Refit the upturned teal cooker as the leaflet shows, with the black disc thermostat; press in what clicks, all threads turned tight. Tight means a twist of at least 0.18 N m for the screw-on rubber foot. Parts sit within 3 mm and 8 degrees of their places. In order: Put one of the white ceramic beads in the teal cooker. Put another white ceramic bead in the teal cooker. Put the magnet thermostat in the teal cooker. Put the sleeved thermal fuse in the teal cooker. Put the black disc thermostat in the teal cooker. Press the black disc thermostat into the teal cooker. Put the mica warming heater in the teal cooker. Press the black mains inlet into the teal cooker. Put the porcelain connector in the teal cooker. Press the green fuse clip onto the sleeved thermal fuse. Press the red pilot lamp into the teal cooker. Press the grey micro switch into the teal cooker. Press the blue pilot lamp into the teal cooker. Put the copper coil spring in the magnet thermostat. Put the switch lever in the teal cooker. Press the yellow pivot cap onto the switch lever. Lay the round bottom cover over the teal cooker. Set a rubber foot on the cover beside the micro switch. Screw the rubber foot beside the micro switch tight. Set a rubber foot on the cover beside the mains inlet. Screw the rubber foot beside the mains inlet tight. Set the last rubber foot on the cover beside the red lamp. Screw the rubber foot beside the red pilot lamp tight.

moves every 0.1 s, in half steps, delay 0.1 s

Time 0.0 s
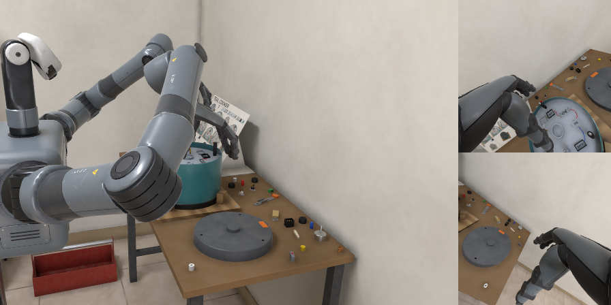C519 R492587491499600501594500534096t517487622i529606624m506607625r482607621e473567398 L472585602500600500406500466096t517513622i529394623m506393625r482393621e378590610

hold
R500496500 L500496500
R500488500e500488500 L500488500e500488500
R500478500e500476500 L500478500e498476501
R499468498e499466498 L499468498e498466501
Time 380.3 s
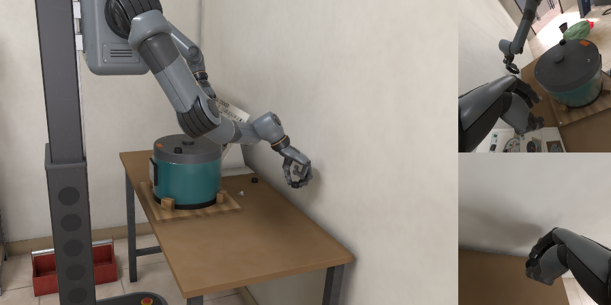C519 R561638575500600501600500496018t517529624i525563625m506564625r486543556e485567506 L477606660500600499447501585029t517476623i526430625m506431624r487460567e401500696

R477482512500464500500e505486463
R477482512500464500500
R477482512501464502500
R477482512501464502500
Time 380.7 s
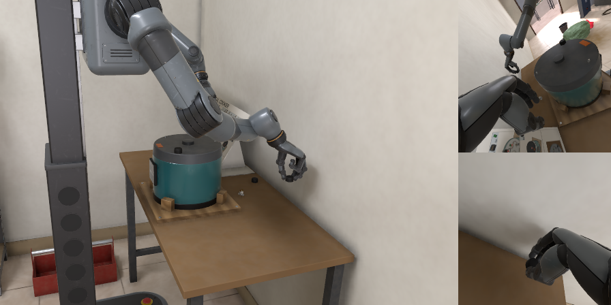C519 R556634578500600501598500520018t517529624i525563625m506564625r486543556e486565500 L477606660500600499447501585029t517476623i526430625m506431624r487460567e401501696

R479482511500464500500
R479482511500464500500
R479484511500464500500
R480484513500464500500
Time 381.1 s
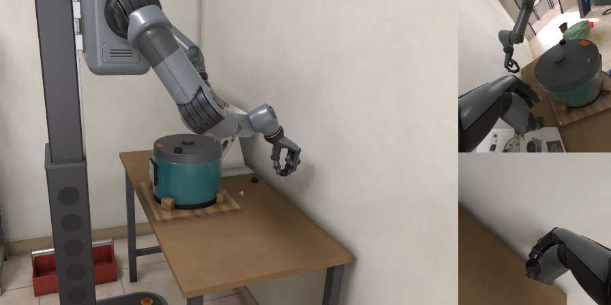C519 R551630582500600501587500550018t517529624i525563625m506564625r486543556e489560492 L477606660500600499447501585029t517476623i526430625m506431624r487460567e401501696

R477486512501464502500
R477484512501464502500
R479486511500464500500e526464485
R479486511500464500500
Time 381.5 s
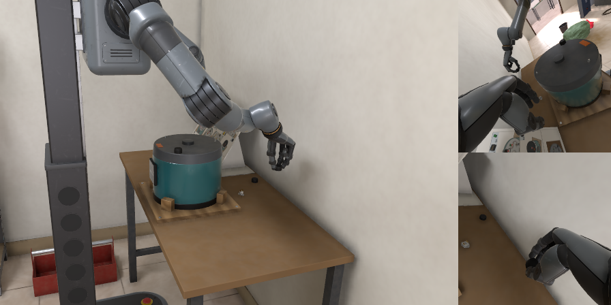C519 R546627584499600501572500569018t517529624i525563625m506564625r486543556e492556489 L477606660500600499447501585029t517476623i526430625m506431624r487460567e401500696

R479486511501464502500
R479486511501464502500
R477486512500464500500
R479486511500464500500
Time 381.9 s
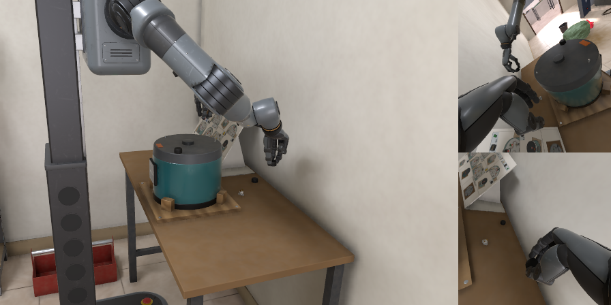C519 R541623588499600501547499588018t517529624i525563625m506564625r486543556e499546488 L477606660500600499447500585029t517476623i526430625m506431624r487460567e401500696

R479486511500464500500
R480488513500464500500
R480488513498464501500
R477488512498464501500
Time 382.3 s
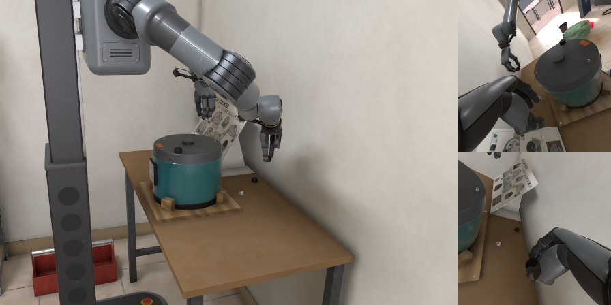C519 R536621591499600501520499598018t517529624i525563625m506564625r486543556e506537490 L477606660500600499447500585029t517476623i526430625m506431624r487460567e401500696

R477488512501464502500t502517495i499492497m500492497
R479488511501464502500
R480488513500464500500
R478488514500464500500
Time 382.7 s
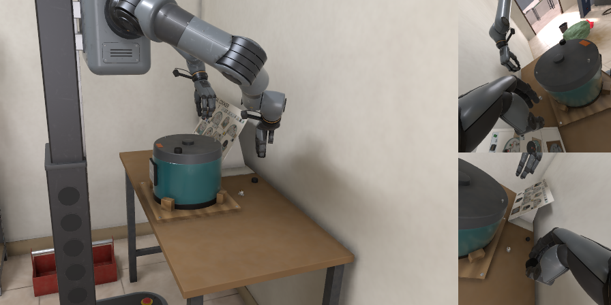C519 R531618594499600502493498600018t517529624i525563624m506564625r486543556e511530494 L477606660500600499447500585029t517476623i526430625m506431624r487460567e401500696

R477490512500464500500
R475490514500462500500
R478490514498462501500
R478490514498464501500
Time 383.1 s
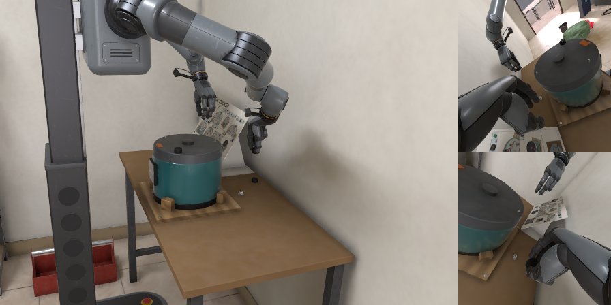C519 R527616596499600501469498595018t517529624i525563624m506564625r486543556e513529498 L477606660500600499447500585029t517476623i526430625m506431624r487460567e401500696

R478490514500464500500
R478490514500464500500
R478490514500464500500e509500532
R477490512500462500500e510498534
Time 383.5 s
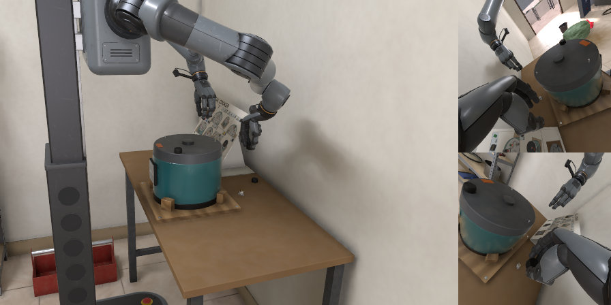C519 R522614600499600501444498583018t517529624i525563624m506564625r486543556e514530503 L477606660500600499447500585029t517476623i526430625m506431624r487460567e401500696

R477492512500464500500
R478492514500464500500
R478492514500464500500
R478492514498464501500
